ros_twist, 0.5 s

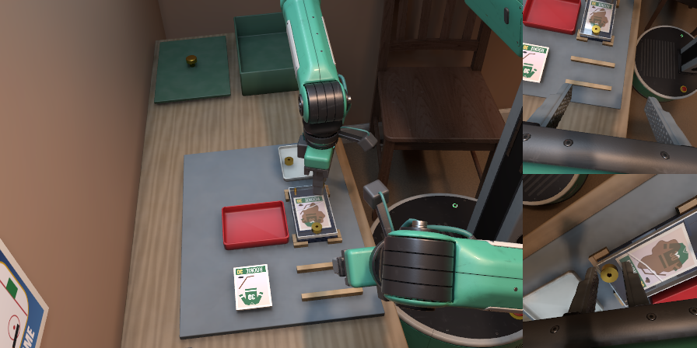R 491 128 853, 0 0 -100, 40 91 0, 30. L 489 425 986, -3 -61 -79, -100 6 -1, 90. Camera 680 830 1603, -7 -71 -70, -99 15 -6

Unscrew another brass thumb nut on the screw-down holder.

right_twist: {linear: {x: 0.001, y: -0.001, z: -0.001}, angular: {x: 0.00, y: -0.01, z: -2.10}}
right_gripper: {position: 0.030}
left_twist: {linear: {x: 0.000, y: 0.000, z: 0.000}, angular: {x: 0.00, y: 0.00, z: 0.00}}
left_gripper: {position: 0.090}
